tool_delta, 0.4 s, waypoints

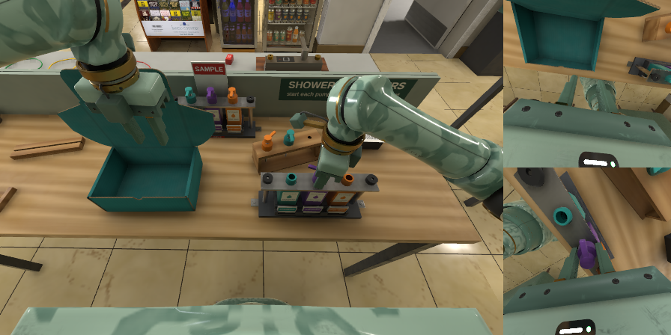R 161 411 261, 0 100 1, 33 -1 94, 31. L -192 293 275, 0 100 0, 100 0 -9, 36. Base. Head 0 55. Camera 1354, 0 82 57, 100 0 0

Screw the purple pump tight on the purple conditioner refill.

R500500501500500605469 L501500500 B500500500
